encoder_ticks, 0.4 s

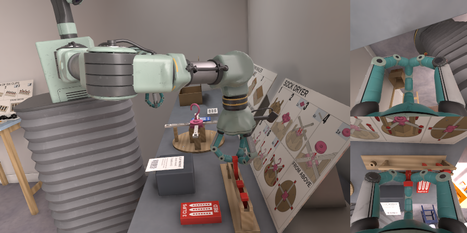R joints 85 78 -94 95 -122 97 -52, 418 -519 111, 0 0 -100, -77 -63 0, 17, tips 0 -15 132, 12 7 132, -18 10 132. L joints 87 46 -100 136 -131 100 -39, 347 179 109, 0 0 -100, -16 -99 0, 0, tips 0 8 133, 7 -3 133, -7 -3 133. Torso joints 379. Base. Camera 138 -1005 431, 24 92 -31, 95 -29 -12
3012,2940,983,3131,661,3157,1457,17,0,-15,132,12,7,132,-18,10,132,3036,2567,915,3591,556,3186,1603,0,0,8,133,7,-3,133,-7,-3,133,379,0,0,2048

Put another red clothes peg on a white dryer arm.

3077,2913,1006,3168,628,3275,1463,2,0,-13,131,9,5,130,-15,9,131,3036,2567,915,3590,556,3185,1602,0,0,5,131,2,-1,130,-2,-2,131,379,0,0,2048
